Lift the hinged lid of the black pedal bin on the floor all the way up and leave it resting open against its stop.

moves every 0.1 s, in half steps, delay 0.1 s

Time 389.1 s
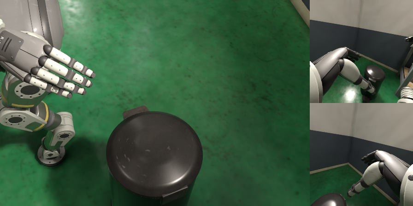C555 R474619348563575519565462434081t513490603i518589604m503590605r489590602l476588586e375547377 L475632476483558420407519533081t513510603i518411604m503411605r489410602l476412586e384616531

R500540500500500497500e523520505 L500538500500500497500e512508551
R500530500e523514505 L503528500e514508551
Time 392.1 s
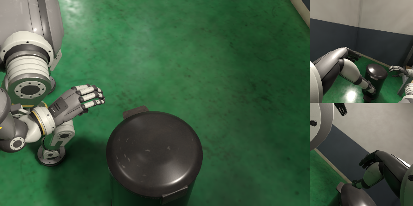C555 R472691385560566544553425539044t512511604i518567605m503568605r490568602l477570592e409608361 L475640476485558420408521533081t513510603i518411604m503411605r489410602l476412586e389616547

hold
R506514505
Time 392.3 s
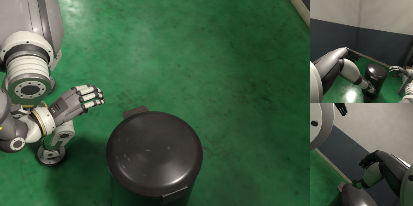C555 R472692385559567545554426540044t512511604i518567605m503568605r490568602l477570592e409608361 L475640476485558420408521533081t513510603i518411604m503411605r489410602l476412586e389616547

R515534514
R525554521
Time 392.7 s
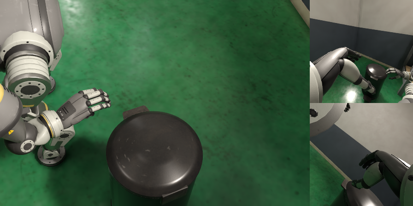C555 R476701388560567545553425540044t512511604i518567605m503568605r490568602l477570592e413615364 L475640476485558420408521533081t513510603i518411604m503411605r489410602l476412586e389616547

R548584529
R555572532
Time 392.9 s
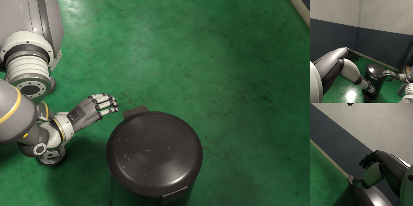C555 R480708391560567544553426540044t512511604i518567605m503568605r490568602l477570592e420623368 L475640476485558420408521533081t513510603i518411604m503411605r489410602l476412586e389616547

R558554530
R552532524
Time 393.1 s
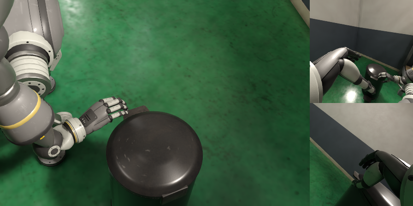C555 R487717395560567544553425540044t512511604i518567605m503568605r490568602l477570592e429631373 L475640476485558420408521533081t513510603i518411604m503411605r489410602l476412586e389616547

R540512518
R529500513
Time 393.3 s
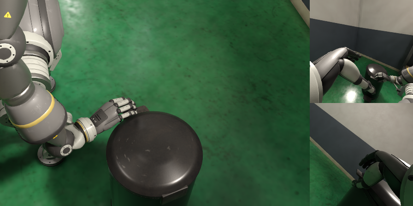C555 R492720397560567544553425540044t512511604i518567605m503568605r490568602l477570592e435634376 L476640476485558420408521533081t513510603i518411604m503411605r489410602l476412586e389616547

R524494510t500502500i500498500m500499500r500498500l500499500
R516484506t500505500i500495500m500495500r500495500l500496500
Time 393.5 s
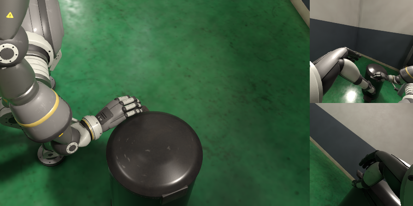C555 R495720399560567544553426540044t512511604i518567605m503568605r490568602l477570592e437635377 L475640476485558420408521533081t513510603i518411604m503411605r489410602l476412586e389616547

R507476503i500495500r500495500
R504468499502502499500t500501500i500495500m500496500r500495500l500496500
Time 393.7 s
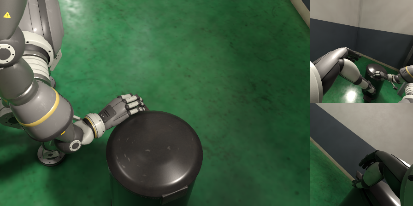C555 R497718400559567544554426541042t512511604i518565605m503566605r490566602l477569592e435634376 L476640476485558420408521533081t513510603i518411604m503411605r489410602l476412586e389616547

R504462495503504500500i500495500m500496500r500495500l500496500
R502452489507510503500i500495500m500496500r500495500l500496500
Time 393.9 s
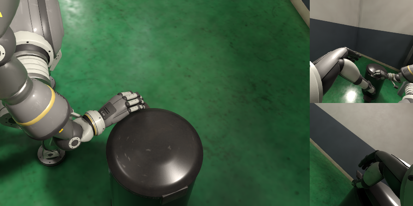C555 R497715399560567544554426540038t513512605i518562605m503563605r490563602l477566592e432632374 L475640476485558420408521533081t513510603i518411604m503411605r489410602l476412586e389616547

R503442483511516505500t500501500i500495500m500496500r500495500l500496500
R505434479515520507500i500495500m500496500r500495500l500496500
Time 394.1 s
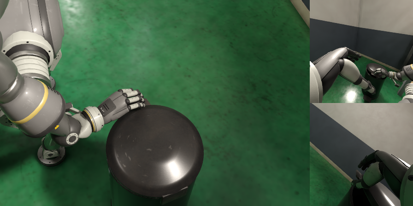C555 R497708398561567543557425535036t513511605i518558605m503560605r490559602l477563592e427629371 L475640476485558420408521533081t513510603i518411604m503411605r489410602l476412586e389616547

R507428475519522506500i500495500m500496500r500495500l500495500
R506430471520526508500t499501500i500494500m500496500r500495500l500495500
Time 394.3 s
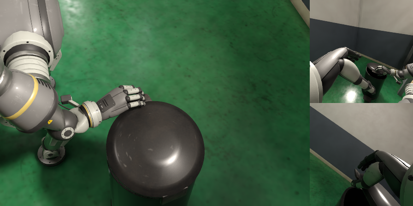C555 R498701396562566542561425525034t513510605i518555605m503558605r490556602l477560592e421624369 L475640476485558420408521533081t513510603i518411604m503411605r489410602l476412586e389616547

R507436468520526508500i500494500m500496500r500495500l500495500
R508440467520526508500i500494500m500496500r500495500l500494500
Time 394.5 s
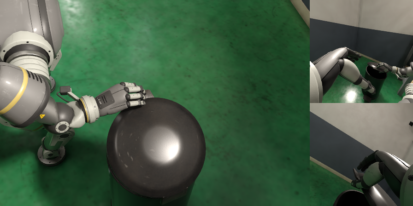C555 R499693392564565541566426513031t513510605i518552606m503555605r490553602l477557592e415620368 L475640476485558420408521533081t513510603i518411604m503411605r489410602l476412586e389616547

R513442466520526508500i500494500m500496501r500495500l500494500
R513446463520526508500i500494500m500496501r500494500l500494500
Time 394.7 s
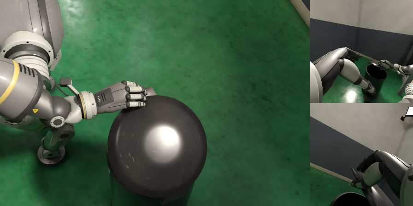C555 R500687388566564540569427501028t513510605i518548606m503553605r490550602l477553592e411616368 L475640476485558420408521533081t513510603i518411604m503411605r489410602l476412586e389616547

R514448461520526508500i500494500m500495500r500494500l500494500
R515452460519526509500m500494500r500495500l500494500
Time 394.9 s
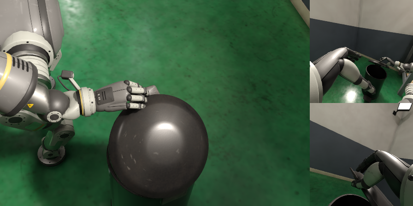C555 R502681384568563538571430488025t512510605i518545606m503550606r490546603l476550592e407613368 L475640476485558420408521533081t513510603i518411604m503411605r489410602l476412586e389616547

R517454458519526509500m500494499l501495500
R516458457520528508500m500494500
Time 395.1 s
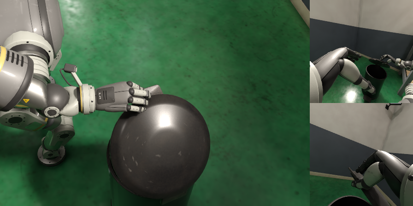C555 R504676379569563536571434477022t512510605i518541605m503547606r490543603l476546592e404610369 L475640476485558420408521533081t513510603i518411604m503411605r489410602l476412586e389616547

R516462454520528508500t501510499i500497499m500500499r500496500l500496500
R519464452520526508500t501514499i500495498m500500499r500496500l500495500
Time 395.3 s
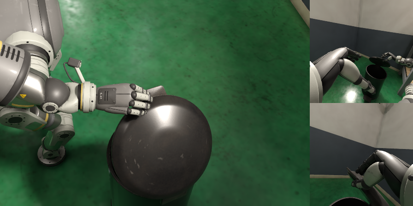C555 R506671375571562533570439464019t512510605i517540605m503543605r490542603l477544592e401609371 L475640476485558420408521533081t513510603i518411604m503411605r489410602l476412586e389616547

R520466449519526509500t501517498i499494498m500500499
R519468447519526509500m500499499
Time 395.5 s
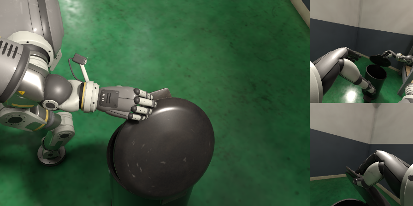C555 R508667369572562531568444453010t513518604i518537604m503544604r489539603l476541592e399608372 L475640476485558420408521533081t513510603i518411604m503411605r489410602l476412586e389616547

R520472446519526509500t500511498i499496498m500496499r500498499
R521474443519526509500i500495498
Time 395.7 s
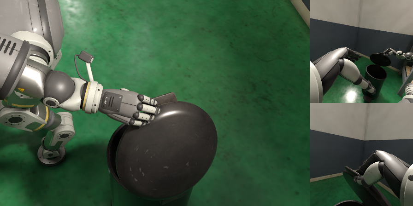C555 R510664363573562528565450442006t513521604i517536603m503543604r489539603l477540592e398608374 L475640476485558420408521533081t513510603i518411604m503411605r489410602l476412586e389616547

R521478440517526507500t500510498i500495498m500496500r500498499
R522482442517524507500t500510498
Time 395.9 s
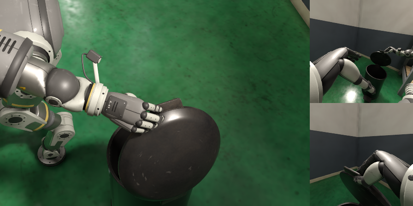C555 R512661357574563526560457433005t513521604i517536603m503541604r489538602l477539592e398610377 L475640476485558420408521533081t513510603i518411604m503411605r489410602l476412586e389616547

R521486443517522507500t500512498m500497500
R520490446513520505500
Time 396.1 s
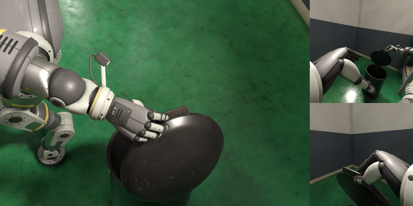C555 R514659352574563524556462427004t513522604i518536603m503539604r489538602l477539592e400613379 L475640476485558420408521533081t513510603i518411604m503411605r489410602l476412586e389616547

R520494449512518506500i498494497r501498499
R518496453511516505500
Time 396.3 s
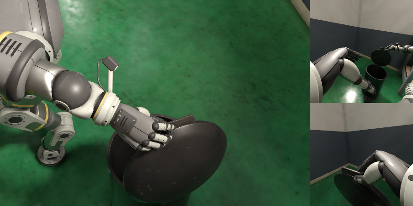C555 R517658344574563521550468419002t514523604i518537604m503538604r489538602l477539592e402617381 L475640476485558420408521533081t513510603i518411604m503411605r489410602l476412586e389616547

R517500456510514503500i499492496
R515502462508512504500
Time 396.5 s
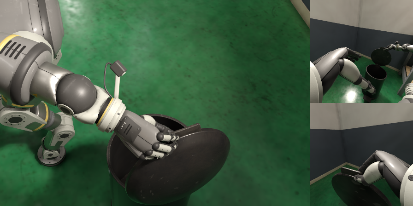C555 R519658339575564520546473415001t514524604i515538604m503537604r490538602l477539592e406620382 L475640476485558420408521533081t513510603i518411604m503411605r489410602l476412586e389616547

R511502467505508504500
R510502473504506502500t498509497
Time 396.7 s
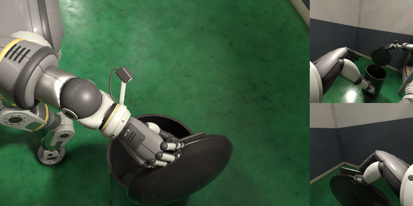C555 R520658336574564519543475413001t514524604i517538604m503537604r490538602l477539592e409623382 L475640476485558420408521533081t513510603i518411604m503411605r489410602l476412586e389616547

R509502479 L500500500
R507500485
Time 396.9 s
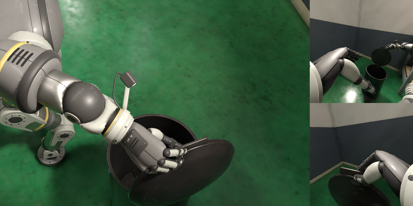C555 R522658332574564518541478412001t515524604i518538604m503537604r490538602l477539592e411624381 L475640476485558420408521533081t513510603i518411604m503411605r489410602l476412586e389616547

R506500488
hold
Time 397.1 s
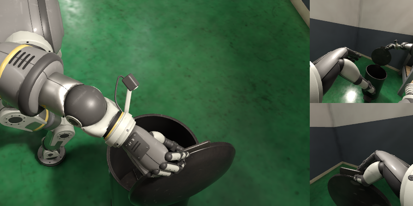C555 R523658331574564518541478412001t515524604i518538604m503537604r490537602l477539592e412624380 L475640476485558420408521533081t513510603i518411604m503411605r489410602l476412586e389616547

R500500497
hold
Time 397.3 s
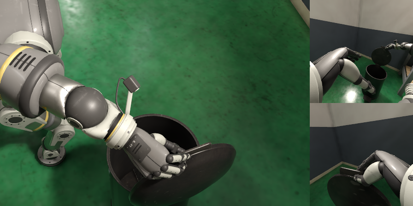C555 R523658330574564518541477412001t515524604i518538604m503537604r490537602l477539592e412624379 L475640476485558420408521533081t513510603i518411604m503411605r489410602l476412586e389616547

hold
R500500497t496509498i498491496
R502500496t497507499i498493497r500499500
Rt499503499i500498499r500501500
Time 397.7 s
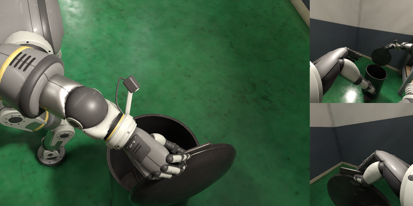C555 R523658330574564518541477412001t515523604i518538604m503537604r490537602l477539592e412624379 L475640476485558420408521533081t513510603i518411604m503411605r489410602l476412586e389616547

R500500497t501501500i501501501r500501500
R500498497t500501499i501502501m500501500r500502500l500501500
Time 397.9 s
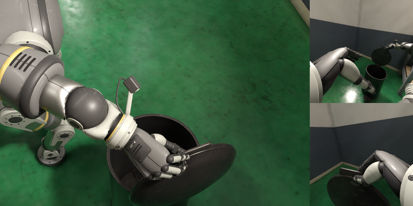C555 R523658330574564518541477412002t514522605i517537604m503537604r490536602l477539592e412624379 L475640476485558420408521533081t513510603i518411604m503411605r489410602l476412586e389616547

Rt500501500i501502501m500502500l500502500
R502494499t500501499i501502501r500502500
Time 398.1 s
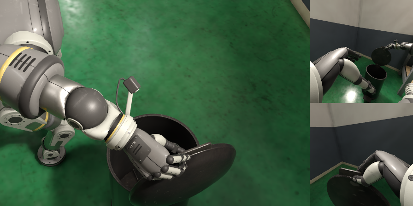C555 R523658330574565518541477412004t515521605i518538604m503537604r490537601l477540592e412624378 L475640476485558420408521533081t513510603i518411604m503411605r489410602l476412586e389616547

R500488500t500499499i501503501m500504500r500504500l499504500
R500482500t499496500i500509501m500509501r500507500l500507500
